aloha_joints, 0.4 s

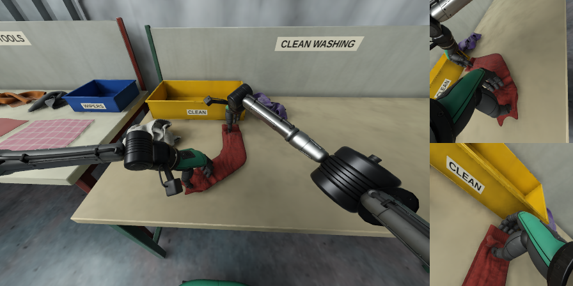R joints 79 9 -58 58 32 -69 40, 717 -31 841, 2 1 -100, 100 3 2, 48, tips 15 15 125, 21 79 126, 4 78 126, -12 79 122, -27 81 109. L joints 100 61 -101 131 62 -45 31, 428 71 839, 2 -4 -100, -66 75 -4, 48, tips 15 -15 125, 21 -79 125, 4 -78 125, -13 -79 122, -27 -81 109. Torso joints 184. Base. Head 3 32. Camera 177 5 1234, 73 4 -68, 5 -100 -1
[1.746, 1.064, -1.768, 2.289, 1.086, -0.790, 0.543, 0.50, 0.015, -0.015, 0.125, 0.021, -0.079, 0.125, 0.004, -0.078, 0.125, -0.013, -0.079, 0.122, -0.027, -0.081, 0.109, 1.372, 0.153, -1.015, 1.010, 0.555, -1.208, 0.706, 0.50, 0.015, 0.015, 0.125, 0.021, 0.079, 0.126, 0.004, 0.078, 0.126, -0.012, 0.079, 0.122, -0.027, 0.081, 0.109, 0.184, 0.000, 0.000, 0.000, 0.050, 0.550]

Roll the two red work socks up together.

[1.758, 1.075, -1.759, 2.300, 1.108, -0.801, 0.535, 0.51, 0.015, -0.015, 0.124, 0.021, -0.078, 0.125, 0.004, -0.079, 0.125, -0.013, -0.079, 0.121, -0.028, -0.080, 0.109, 1.376, 0.147, -1.015, 0.999, 0.556, -1.203, 0.702, 0.50, 0.015, 0.015, 0.125, 0.021, 0.079, 0.126, 0.004, 0.079, 0.126, -0.012, 0.079, 0.122, -0.027, 0.081, 0.109, 0.184, 0.000, 0.000, 0.000, 0.050, 0.550]
